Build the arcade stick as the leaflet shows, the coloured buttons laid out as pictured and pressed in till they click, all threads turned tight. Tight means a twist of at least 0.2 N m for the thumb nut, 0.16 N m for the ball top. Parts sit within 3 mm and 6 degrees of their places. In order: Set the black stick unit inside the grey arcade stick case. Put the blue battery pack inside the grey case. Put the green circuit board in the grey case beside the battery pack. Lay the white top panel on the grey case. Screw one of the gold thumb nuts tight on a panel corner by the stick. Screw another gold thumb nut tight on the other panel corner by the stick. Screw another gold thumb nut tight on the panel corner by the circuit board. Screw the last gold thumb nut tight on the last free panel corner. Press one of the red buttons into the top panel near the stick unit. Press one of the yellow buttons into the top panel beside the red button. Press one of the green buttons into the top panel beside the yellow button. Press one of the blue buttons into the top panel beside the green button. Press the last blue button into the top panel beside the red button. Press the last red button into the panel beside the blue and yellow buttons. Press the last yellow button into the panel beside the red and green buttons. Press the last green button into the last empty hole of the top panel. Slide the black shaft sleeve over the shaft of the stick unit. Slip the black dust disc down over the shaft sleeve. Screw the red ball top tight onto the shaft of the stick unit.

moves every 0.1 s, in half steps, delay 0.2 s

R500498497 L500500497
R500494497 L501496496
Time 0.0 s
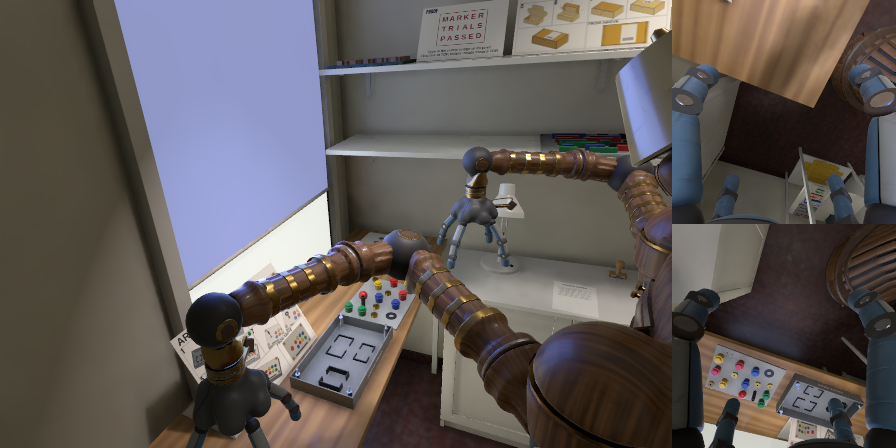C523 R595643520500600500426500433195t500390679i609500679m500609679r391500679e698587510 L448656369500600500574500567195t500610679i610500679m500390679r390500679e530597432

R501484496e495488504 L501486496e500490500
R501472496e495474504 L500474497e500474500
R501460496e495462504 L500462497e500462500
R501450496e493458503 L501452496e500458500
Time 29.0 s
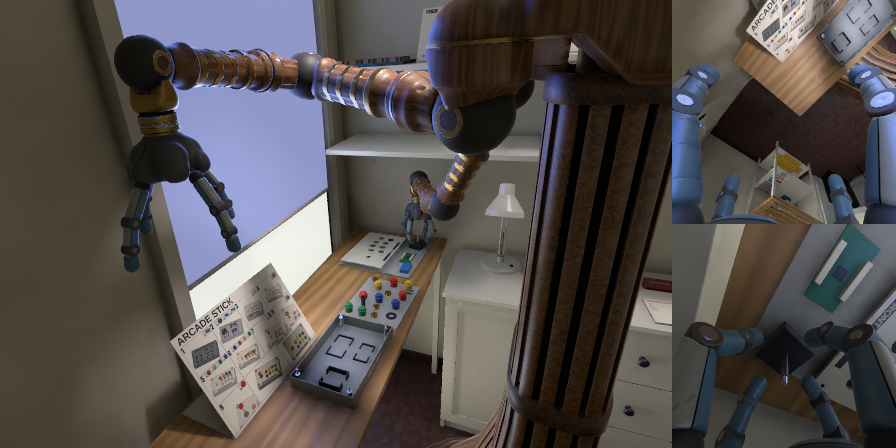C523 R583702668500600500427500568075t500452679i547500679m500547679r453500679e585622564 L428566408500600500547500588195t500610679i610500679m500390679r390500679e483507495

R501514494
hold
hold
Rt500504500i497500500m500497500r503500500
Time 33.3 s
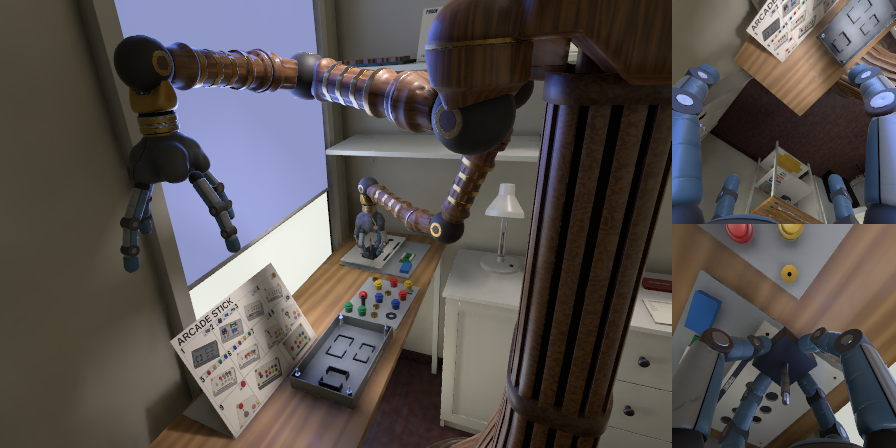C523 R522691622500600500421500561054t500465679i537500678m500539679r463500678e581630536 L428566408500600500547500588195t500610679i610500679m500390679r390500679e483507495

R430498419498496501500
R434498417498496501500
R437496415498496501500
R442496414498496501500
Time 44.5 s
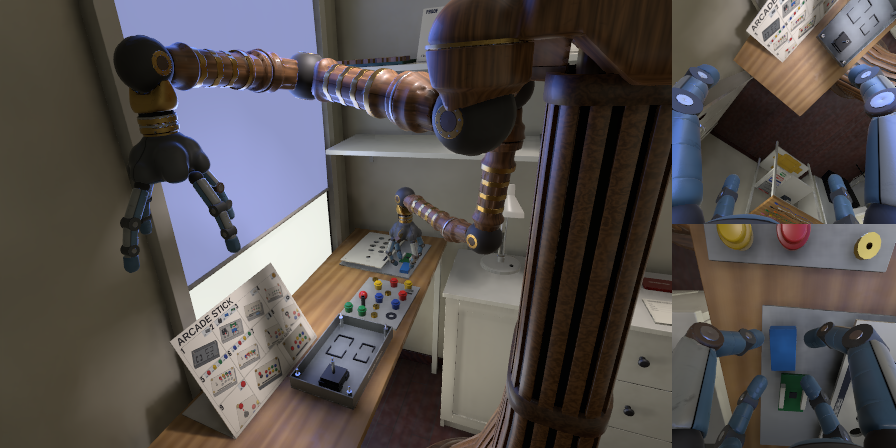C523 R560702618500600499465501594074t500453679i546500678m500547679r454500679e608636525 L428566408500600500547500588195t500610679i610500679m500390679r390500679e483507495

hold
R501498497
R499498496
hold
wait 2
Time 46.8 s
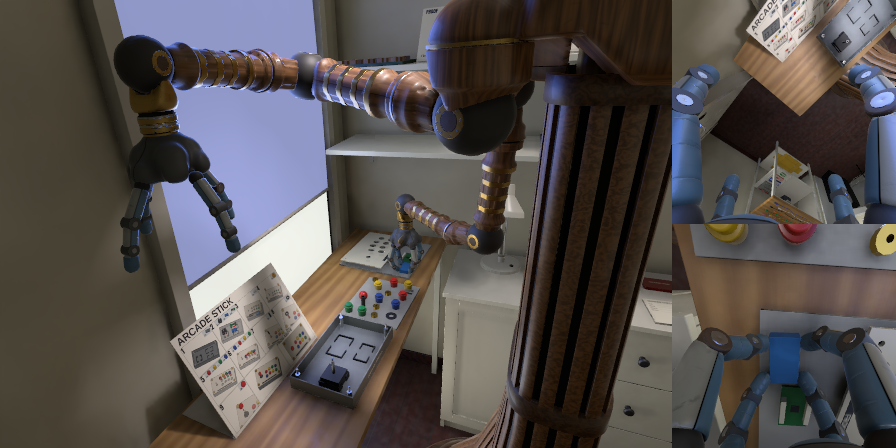C523 R561709618500600500465500594057t500463680i540501679m500539680r461500679e608636525 L428566408500600500547500588195t500610679i610500679m500390679r390500679e483507495

Rt500509496i488499495m499486495r513501495
Ri489499496m498488496r511502496
Ri491498497
Rm496490496r509504496
Ri491497497
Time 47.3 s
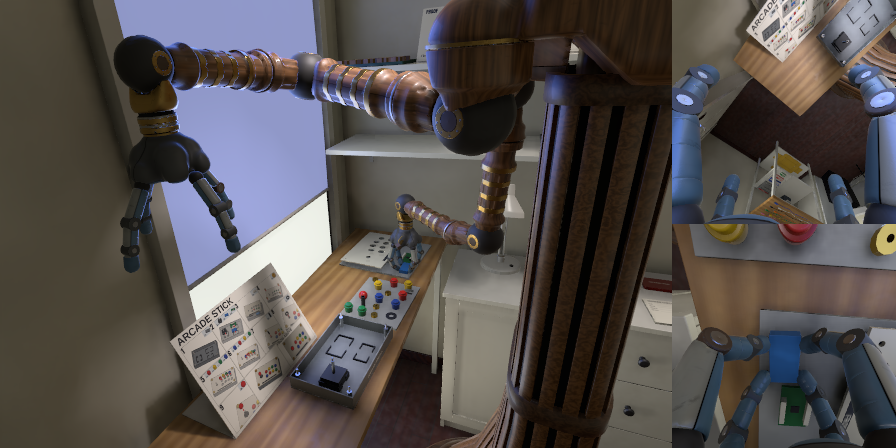C523 R561709618500600500465500594051t500464678i537502677m502535678r464498678e608636525 L428566408500600500547500588195t500610679i610500679m500390679r390500679e483507495

R501494497i491496497
R501476497
R499454496
R488434486i491495497m495490496r509505497
R473426475
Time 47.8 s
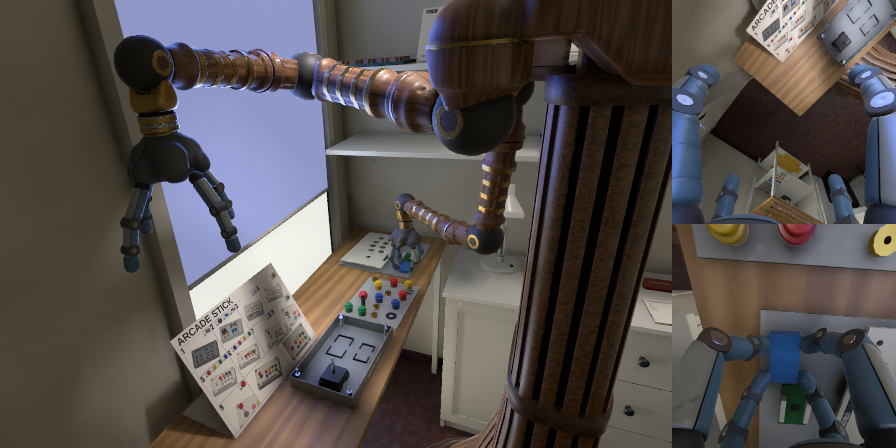C523 R560707618500600500465500594051t500464678i537502678m502535678r464498678e608636525 L428566408500600500547500588195t500610679i610500679m500390679r390500679e483507495

R448442456
R428466440
R420484429 L501500497
R421494426i491494496m494490496r509506496
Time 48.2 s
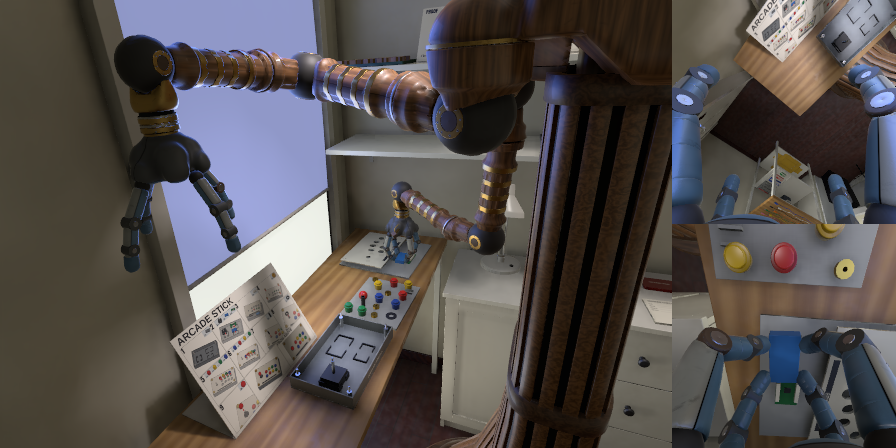C523 R554694613500600500465500594051t500464678i537501678m502535678r464498678e609636524 L428566408500600500547500588195t500610679i610500679m500390679r390500679e483507495

R423498422
R426498420
R433498415
R438498412
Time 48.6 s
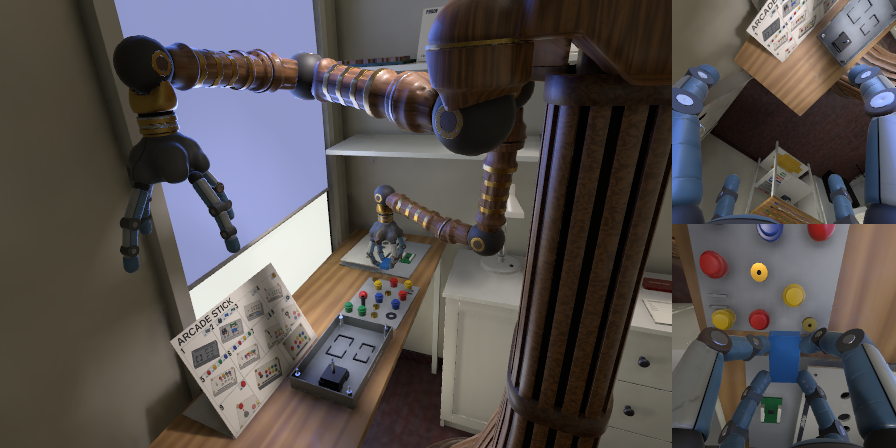C523 R536692597501600500465500594051t500464678i537501678m501535678r464498678e608636523 L428567408500600500547500588195t500610679i610500679m500390679r390500679e483507495

R440498408i492493497m493490496r509507496
R445498405
R451498403498502501500
R457498401
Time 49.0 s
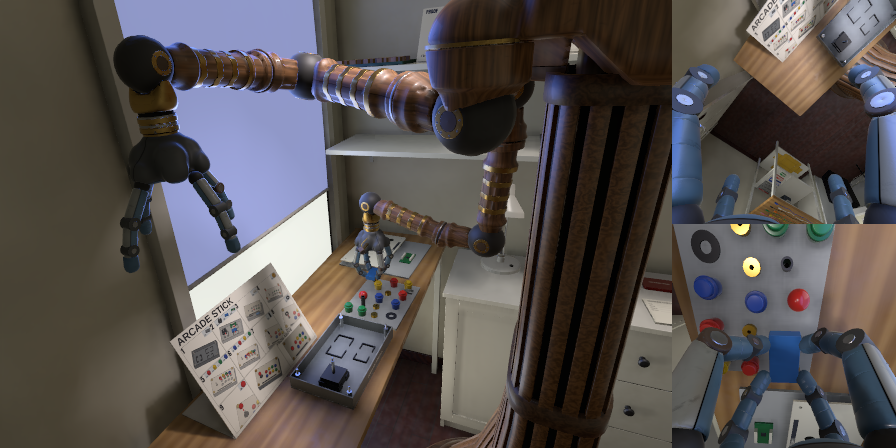C523 R521692578501600500465500594051t500464678i537501677m501535678r464498678e608636521 L428566408500600500547500588195t500610679i610500679m500390679r390500679e483507495

R464498401
R470498407
R478498418
R485498428i492492497m492490496r510508496
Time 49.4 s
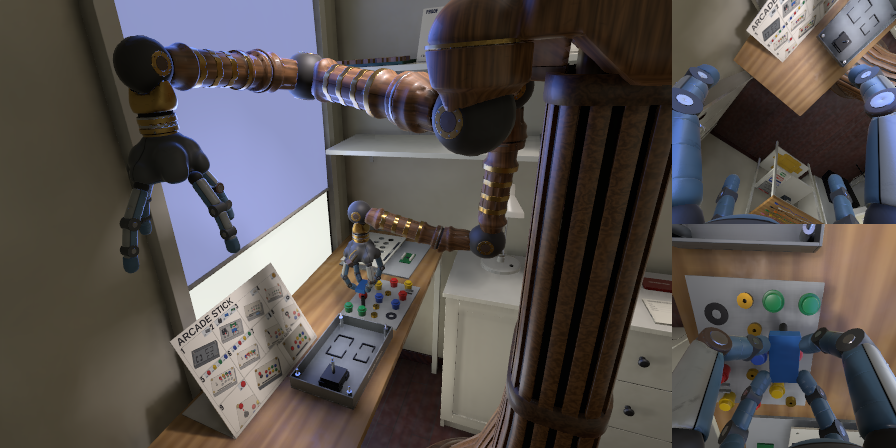C523 R511692557501600500466500594051t500464678i537501678m501535678r464498678e608636520 L428567408500600500547500588195t500610679i610500679m500390679r390500679e483507495

R489500423
R491500412
R493498401
R498498395
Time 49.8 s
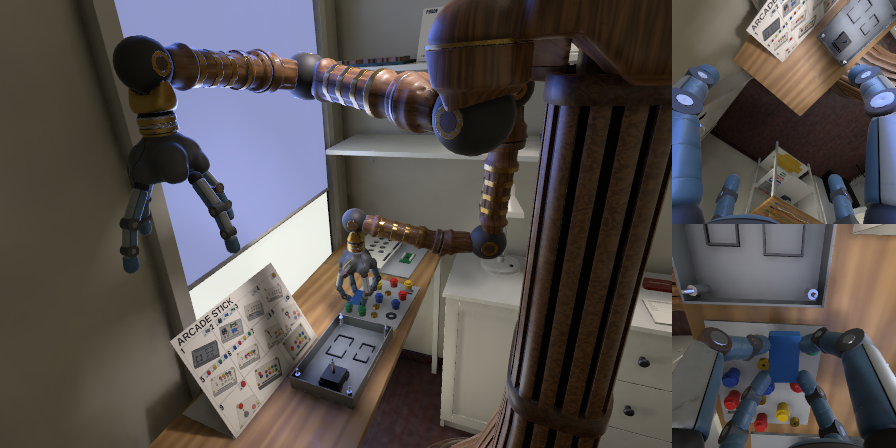C523 R507692539501600500466500594051t500464678i537501678m501535678r464499678e608636519 L428567408500600500547500588195t500610679i610500679m500390679r390500679e483507495

R503498391
R508500391
R512504393e498500501
R515514401
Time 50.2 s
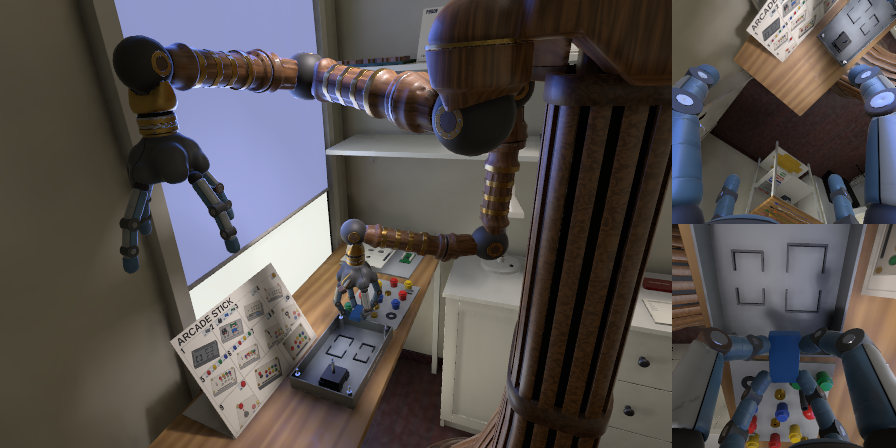C523 R505692517500600500466500594051t500464678i537501678m501535678r464499678e609636517 L428567408500600500547500588195t500610679i610500679m500390679r390500679e483507495

R512538412498500501500
R509558446
R504558478
R504544495
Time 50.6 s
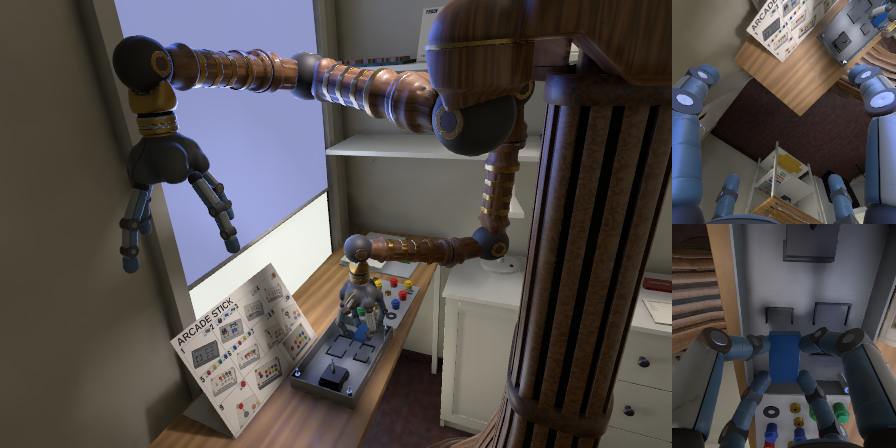C523 R507696495500600501466499594051t500464678i537501678m501535678r464499678e609636517 L428567408500600500547500588195t500610679i610500679m500390679r390500679e483507495

R504522502
R502506503
hold
hold
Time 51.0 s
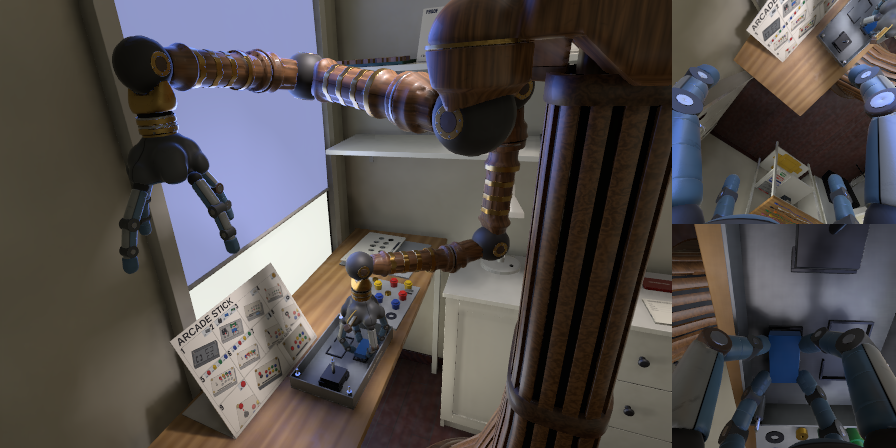C523 R508706492500600500466500594051t500464678i537501678m501535678r464499678e609636517 L428567408500600500547500588195t500610679i610500679m500390679r390500679e483507495

R502498499
hold
R501502502
R502506503500502500500
R502510503
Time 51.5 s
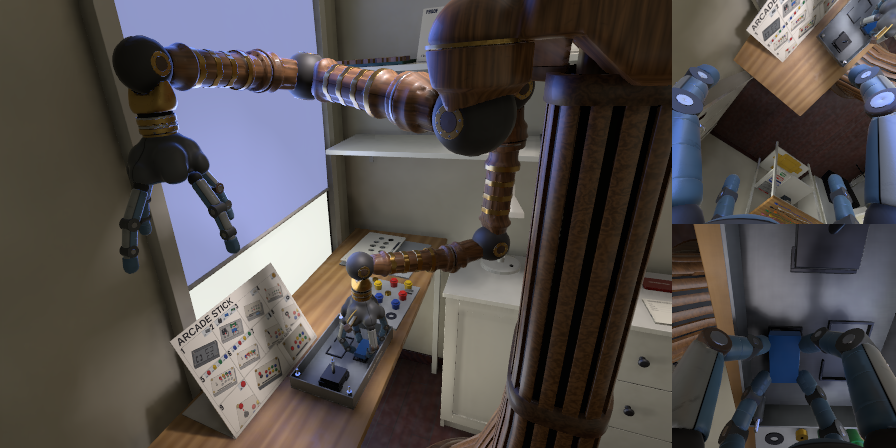C523 R508706492500600500466500594051t500464678i537501678m501535678r464499678e609636517 L428567408500600500547500588195t500610679i610500679m500390679r390500679e483507495

R502512503
R503510501
hold
R503504501
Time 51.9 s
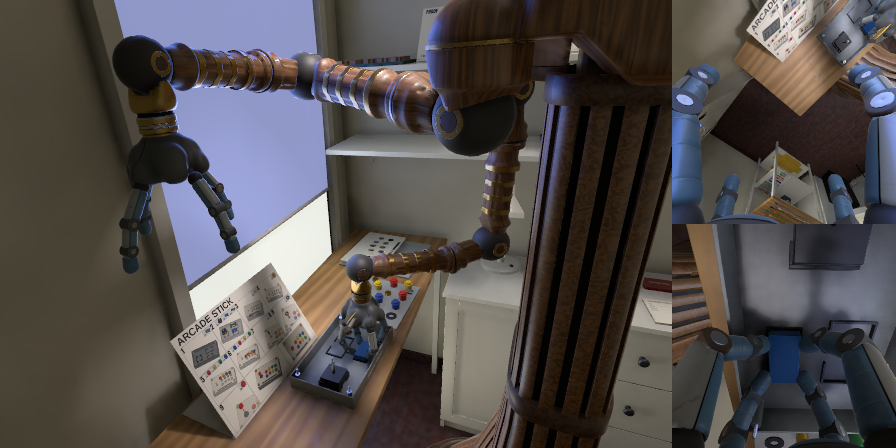C523 R508709493500600500467500594051t500464678i537501678m501535678r464499678e609636517 L428567408500600500547500588195t500610679i610500679m500390679r390500679e483507495

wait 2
Rt500504499i496496499m496495499r505504499
Rt500501500i499500500m500500501r501500500
Rt500499500i501500500m500501500r499500500
Rt500499500i502500500m500502500r498500500
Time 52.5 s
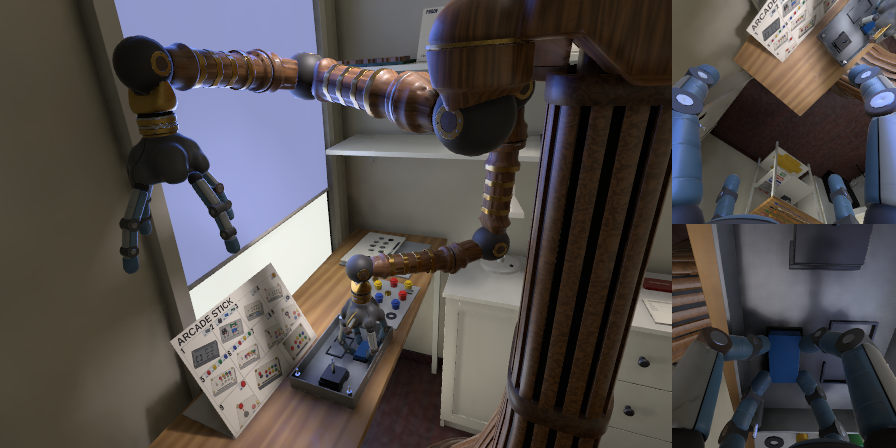C523 R507709493500600500467500594052t500464678i537501678m501535678r464498678e609636517 L428567408500600500547500588195t500610679i610500679m500390679r390500679e483507495

Rt500498500i503499500m499503500r497501500
Rt500497499i503499500m499504500r496501500
Rt500494499i506499500m499508500r492502500
Rt500494500r490502501
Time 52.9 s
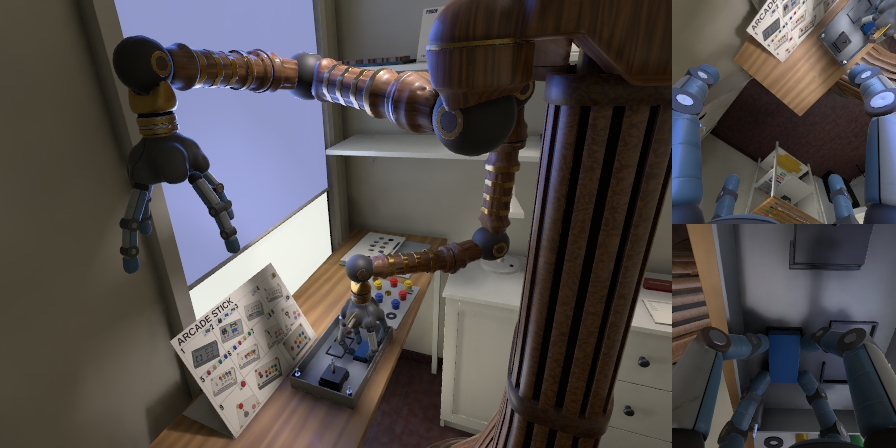C523 R507709493501600500466500594056t500462679i540501678m502537678r464498678e609636516 L428567408500600500547500588195t500610679i610500679m500390679r390500679e483507495

Rt500496501i502500501m499505501r489502502
Rt500499501i501500501r488503503
R508492502r488503503
R509474503r487502503
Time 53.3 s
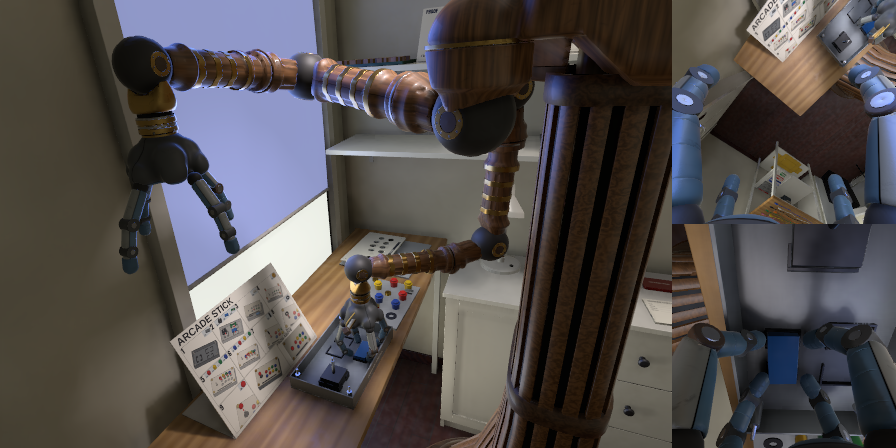C523 R507709493501600500466500594069t500455679i545500678m501544678r461499677e608636516 L427567407500600500547500588195t500610679i610500679m500390679r390500679e483507495

R507454503
R504440502r496498501
R497436521t500494500i505500500m500505500r499499499
R490438550t500493500i507500500m500507500r500499499
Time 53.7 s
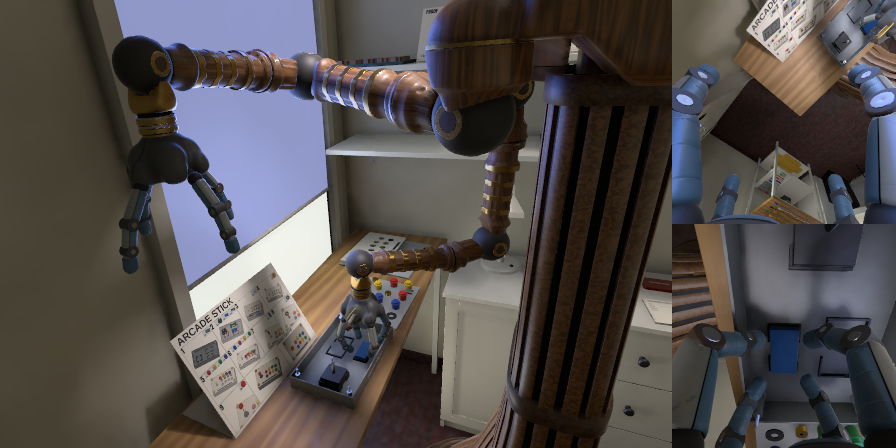C523 R508704493500600500467500594070t500455679i545500679m500545679r449502680e609636517 L428567408500600500547500588195t500610679i610500679m500390679r390500679e483507495

R484454576
R479478594502502499500
R480494603
R484500605
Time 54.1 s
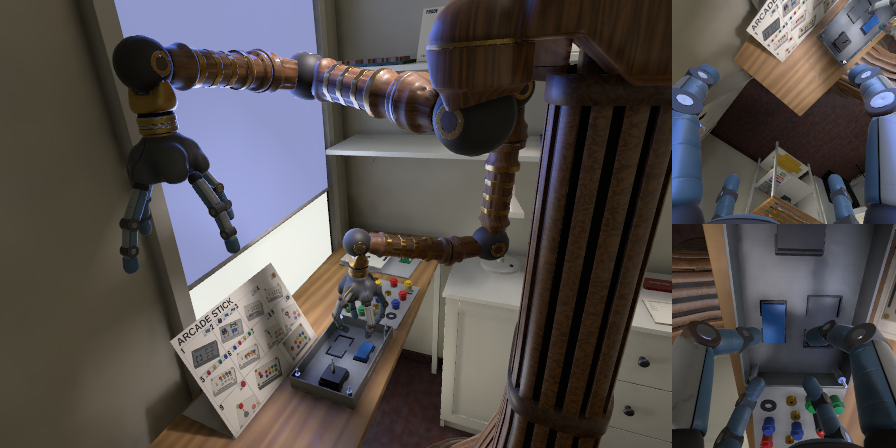C523 R506691503500600500467500594082t500449679i551500679m500551679r448500679e608636517 L428567408500600500547500588195t500610679i610500679m500390679r390500679e483507495

R489500604500502500500
R493498607
R499498605
R505498603
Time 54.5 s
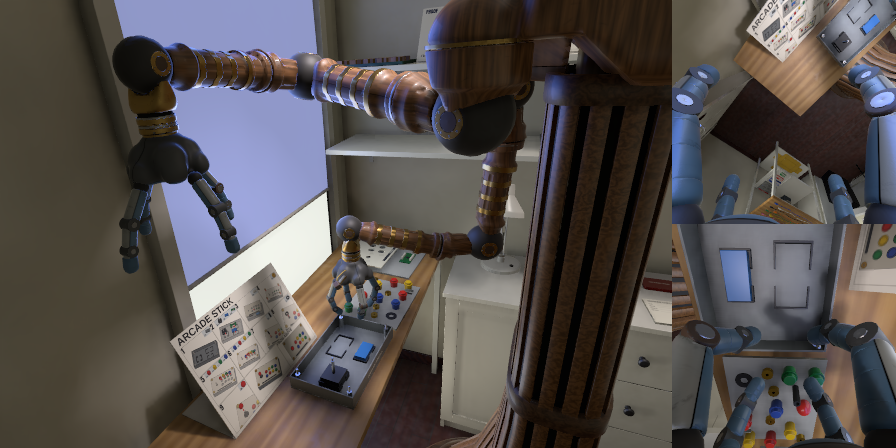C523 R502691526500600499468501595084t500448679i552500679m500552679r448500679e605636518 L428567408500600500547500588195t500610679i610500679m500390679r390500679e483507495

R508500594503502501500
R510500578
R514498570
R517498575
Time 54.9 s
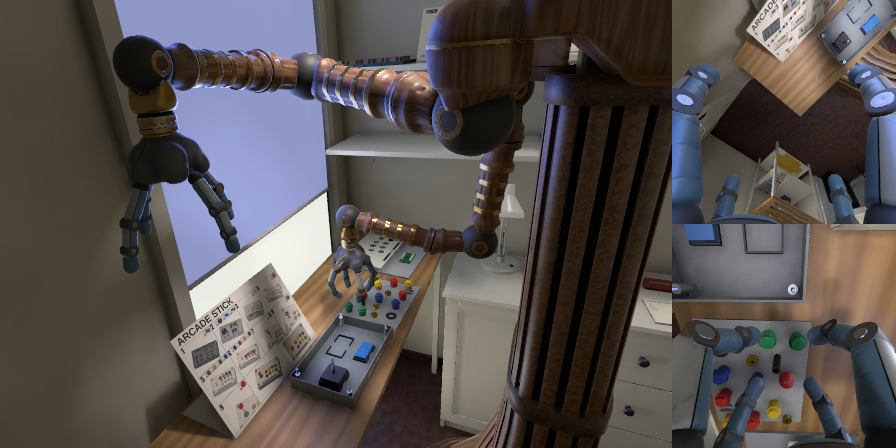C523 R502690548500600499468501595084t500448679i552500679m500552679r448500679e601636519 L428567408500600500547500588195t500610679i610500679m500390679r390500679e483507495

R522498586
R528498595
R535500597
R540500598501502502500
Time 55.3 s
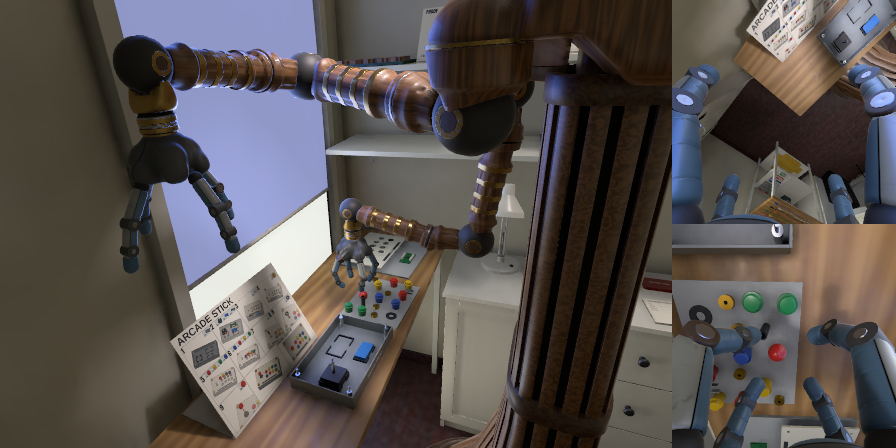C523 R506690565500600500469500595084t500448679i552500679m500552679r448500679e599636521 L428567408500600500547500588195t500610679i610500679m500390679r390500679e483507495

R545498595
R551498593502502499500
R556498590
R558498586
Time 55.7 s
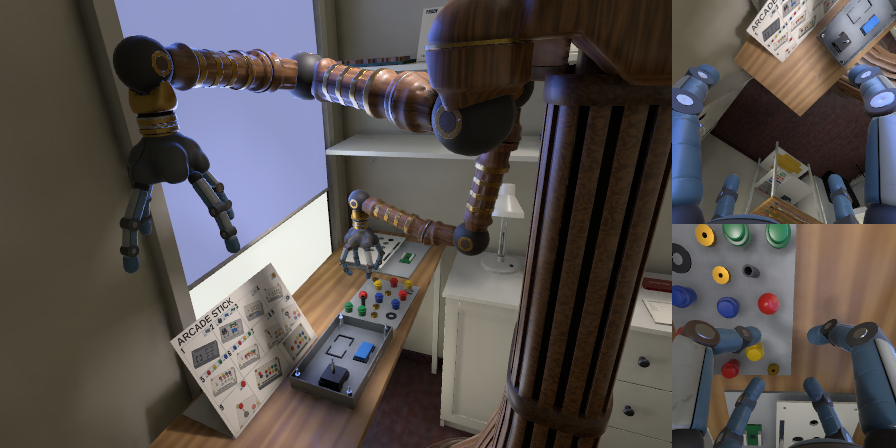C523 R514691587499600499469501595084t500448679i552500679m500552679r448500679e597635524 L428567408500600500547500588195t500610679i610500679m500390679r390500679e483507495

R562498584
R566498583503502501500
R571498580e481494515
R575498575502502499500e481494518
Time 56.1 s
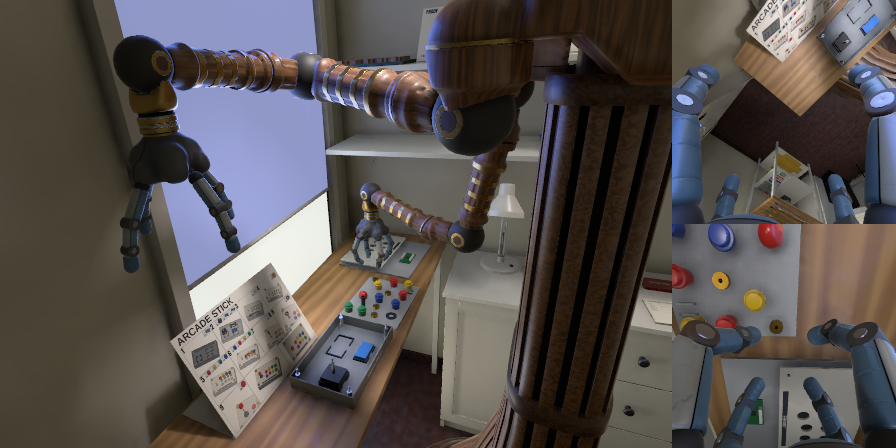C523 R527691606500600499470501595084t500448679i552500679m500552679r448500679e594634528 L428566408500600500547500588195t500610679i610500679m500390679r390500679e483507495

R576498569
R582498567
R583498565502502499500
R584500564
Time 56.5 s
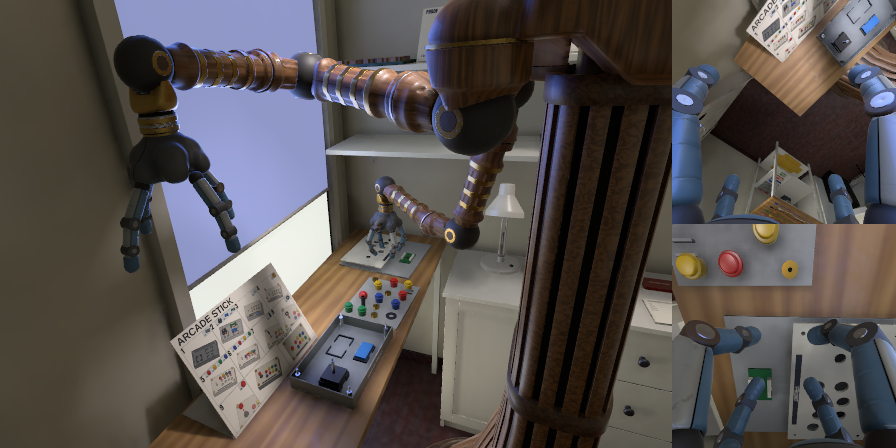C523 R543691624500600499471501596084t500448679i552500679m500552679r448500679e592633532 L428566408500600500547500588195t500610679i610500679m500390679r390500679e483507495

R575512558
R560534546
R540548531
R519546514
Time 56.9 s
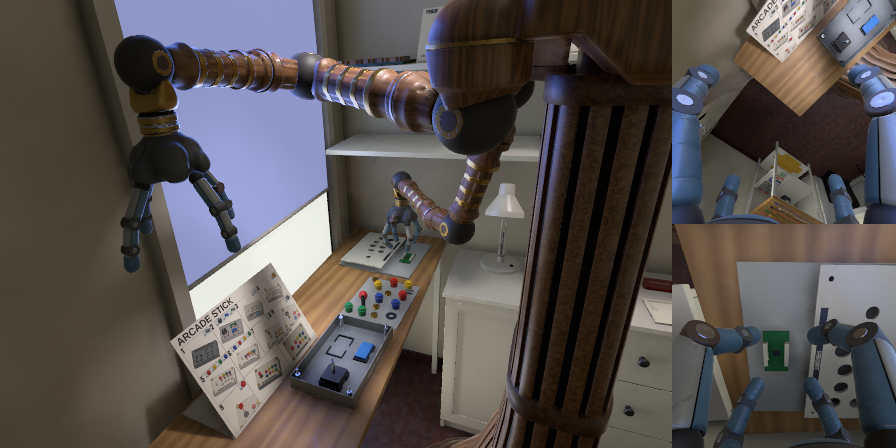C523 R561692638500600499472501596084t500448679i552500679m500552679r448500679e590632538 L428566408500600500547500588195t500610679i610500679m500390679r390500679e483507495

R506532501
R499514496
hold
hold
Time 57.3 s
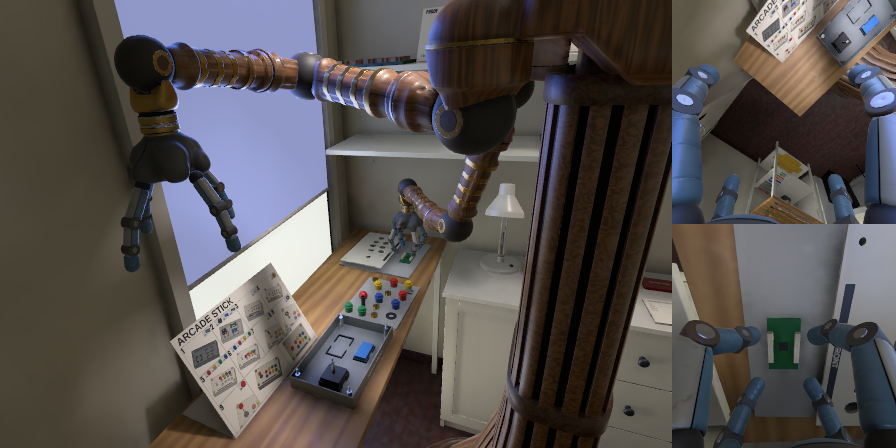C523 R566702642500600499472501596084t500448679i552500679m500552679r448500679e589631541 L428566408500600500547500588195t500610679i610500679m500390679r390500679e483507495

hold
R501512497500502500500
R502526496
R502530496501502502500
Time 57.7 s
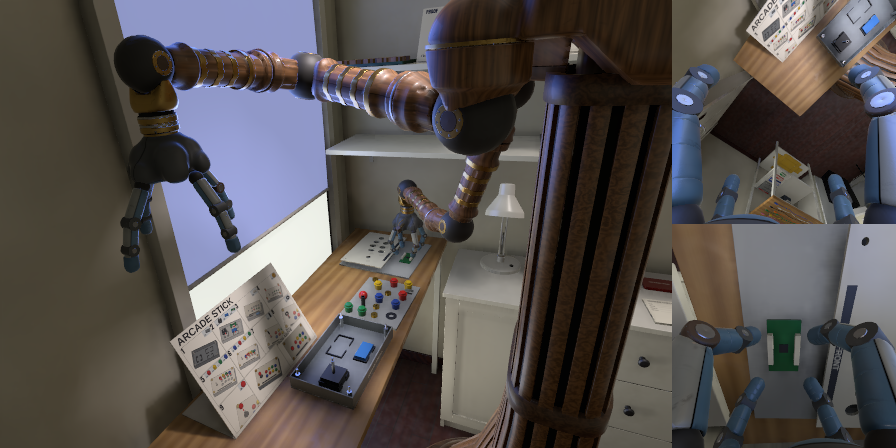C523 R566702642500600500472500596084t500448679i552500679m500552679r448500679e590632540 L428566408500600500547500588195t500610679i610500679m500390679r390500679e483507495

R501526497
R502514499
hold
R501498497
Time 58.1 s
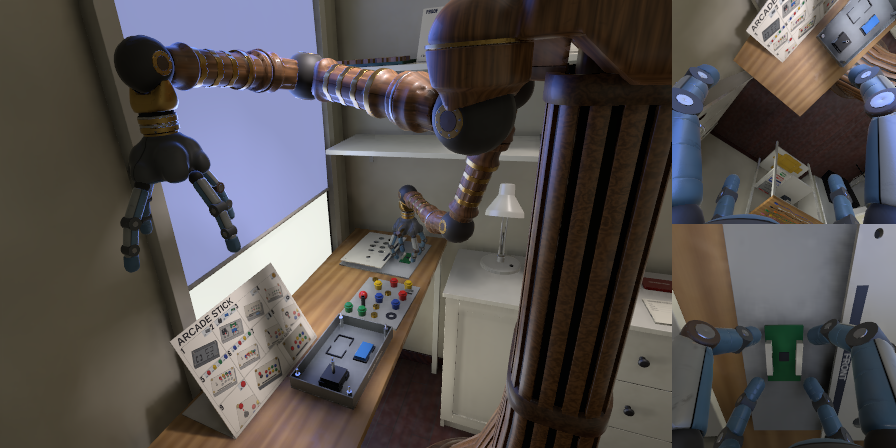C523 R566708642500600500473500596084t500448679i552500679m500552679r448500679e590632540 L428566408500600500547500588195t500610679i610500679m500390679r390500679e483507495

Rt500504500i497500500m500497500r504500500
Rt500506500i495500500m500495500r506500500
Rt500506500m500495500
Rt500506500i495500500m500495500r506500500
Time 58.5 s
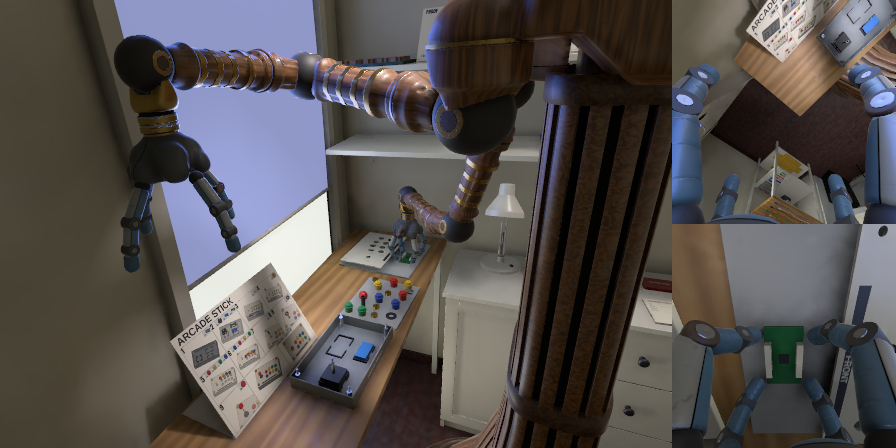C523 R566709642500600500473500596083t500449679i551500679m500552679r449500679e590632540 L428566408500600500547500588195t500610679i610500679m500390679r390500679e483507495

Rt500506500i495500500m500495500r506500500
Rt500506500i495500500m500495500r506500500
Rt500506500i495500500m500495500r506500500
Rt500500499i499500500m500500499r501500500
